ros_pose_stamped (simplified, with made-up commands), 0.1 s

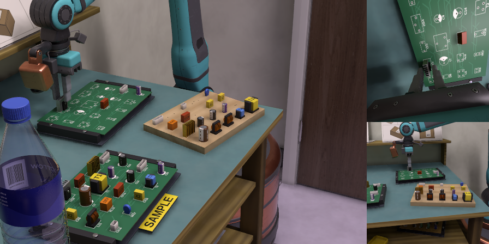R 673 16 912, 0 0 -100, -21 98 0, 22. Camera 1655 1109 1582, -72 -52 -46, -58 82 -2
pose: {position: {x: 0.6726, y: 0.0156, z: 0.9121}, orientation: {x: -0.103, y: 0.995, z: 0.001, w: 0.002}}
gripper: {position: 0.0225}

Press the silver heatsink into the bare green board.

pose: {position: {x: 0.6728, y: 0.0164, z: 0.9244}, orientation: {x: -0.103, y: 0.995, z: 0.001, w: 0.002}}
